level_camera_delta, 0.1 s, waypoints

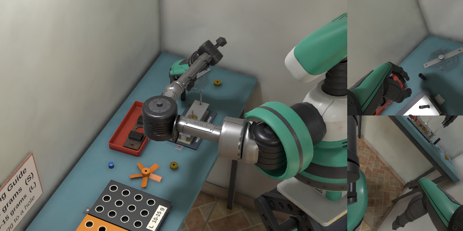R 465 1430 1321, 0 100 1, -99 0 17, 96, tips 15 -12 123, 21 106 124, 4 106 125, -12 107 122, -28 104 102. L 36 1211 1383, 0 100 0, 82 0 -57, 20, tips 15 -29 124, 24 -65 126, 7 -64 125, -10 -40 66, -22 -39 60. Base. Camera 2123, 0 70 71, 100 0 0

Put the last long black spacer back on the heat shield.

R501501499500501500500t500500500m500500500r500500500l500500500 L500532545502500501501t499499500i500501500m500500500r500499499l501500500 B500500500
